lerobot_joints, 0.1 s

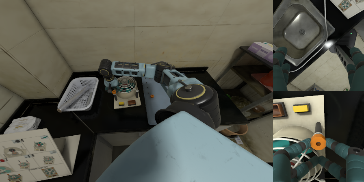R joints 54 48 -60 96 59 -93 -7, 512 -266 115, 10 -10 -99, 68 73 0, 19, tips 18 -18 131, 19 18 130, -19 5 126, -19 -5 126. L joints 91 114 -54 135 -62 115 -62, 230 393 369, 0 0 -100, 0 -100 0, 112, tips 19 66 131, 19 -66 131, -19 -66 131, -19 66 131. Torso joints 708. Base. Head -48 51. Camera 101 -55 638, 42 -47 -78, -74 -67 0
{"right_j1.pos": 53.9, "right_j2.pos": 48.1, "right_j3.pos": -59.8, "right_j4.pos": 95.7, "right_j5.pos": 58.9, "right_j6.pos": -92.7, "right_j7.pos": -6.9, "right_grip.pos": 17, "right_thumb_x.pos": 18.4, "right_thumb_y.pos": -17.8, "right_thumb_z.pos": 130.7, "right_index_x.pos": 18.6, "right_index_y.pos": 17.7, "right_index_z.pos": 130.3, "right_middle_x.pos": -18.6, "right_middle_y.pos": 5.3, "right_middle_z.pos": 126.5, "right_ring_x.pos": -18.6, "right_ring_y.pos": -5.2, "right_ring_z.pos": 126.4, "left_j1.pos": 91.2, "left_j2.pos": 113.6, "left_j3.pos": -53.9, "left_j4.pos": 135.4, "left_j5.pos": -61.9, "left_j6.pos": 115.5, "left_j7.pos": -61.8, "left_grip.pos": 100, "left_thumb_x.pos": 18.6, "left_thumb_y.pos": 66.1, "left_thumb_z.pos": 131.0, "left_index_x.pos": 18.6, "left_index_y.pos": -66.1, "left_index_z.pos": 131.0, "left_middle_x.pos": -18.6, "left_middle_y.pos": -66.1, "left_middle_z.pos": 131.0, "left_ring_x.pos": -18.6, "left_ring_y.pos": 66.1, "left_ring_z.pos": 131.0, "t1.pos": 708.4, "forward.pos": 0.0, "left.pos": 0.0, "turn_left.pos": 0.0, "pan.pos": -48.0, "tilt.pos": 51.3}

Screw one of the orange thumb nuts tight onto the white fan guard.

{"right_j1.pos": 52.2, "right_j2.pos": 45.5, "right_j3.pos": -56.9, "right_j4.pos": 93.8, "right_j5.pos": 56.9, "right_j6.pos": -99.1, "right_j7.pos": 25.6, "right_grip.pos": 4, "right_thumb_x.pos": 18.4, "right_thumb_y.pos": 2.6, "right_thumb_z.pos": 122.5, "right_index_x.pos": 18.6, "right_index_y.pos": -14.1, "right_index_z.pos": 112.4, "right_middle_x.pos": -18.6, "right_middle_y.pos": -11.8, "right_middle_z.pos": 116.4, "right_ring_x.pos": -18.6, "right_ring_y.pos": 11.9, "right_ring_z.pos": 116.3, "left_j1.pos": 91.1, "left_j2.pos": 113.5, "left_j3.pos": -53.9, "left_j4.pos": 135.5, "left_j5.pos": -61.9, "left_j6.pos": 115.4, "left_j7.pos": -61.7, "left_grip.pos": 100, "left_thumb_x.pos": 18.6, "left_thumb_y.pos": 66.1, "left_thumb_z.pos": 131.0, "left_index_x.pos": 18.6, "left_index_y.pos": -66.1, "left_index_z.pos": 131.0, "left_middle_x.pos": -18.6, "left_middle_y.pos": -66.1, "left_middle_z.pos": 131.0, "left_ring_x.pos": -18.6, "left_ring_y.pos": 66.1, "left_ring_z.pos": 131.0, "t1.pos": 708.8, "forward.pos": 0.1, "left.pos": 0.0, "turn_left.pos": 0.0, "pan.pos": -48.0, "tilt.pos": 51.3}
